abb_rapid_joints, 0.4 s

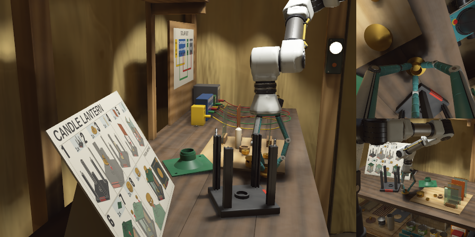R joints 85 32 -122 109 77 -55 -40, 480 -78 47, -5 9 -99, -50 86 10, 24, tips 0 -16 198, 17 10 199, -16 9 199. Torso joints 491. Camera 513 933 402, 21 -95 -22, -98 -21 0
MoveAbsJ [84.8,32.3,-121.9,108.9,76.7,-54.6,-39.6], vmax, fine, tool0;
g_MoveTo 23.9;
Set_thumb [0.0,-16.5,198.3];
Set_index [17.1,10.0,199.3];
Set_middle [-16.5,8.9,199.2];
Set_torso [490.8];

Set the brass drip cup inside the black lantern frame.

MoveAbsJ [93.6,32.8,-117.8,114.1,85.9,-60.9,-38.3], vmax, fine, tool0;
g_MoveTo 8.9;
Set_thumb [0.0,-0.4,192.4];
Set_index [-6.9,-3.0,189.3];
Set_middle [7.6,-2.1,189.2];
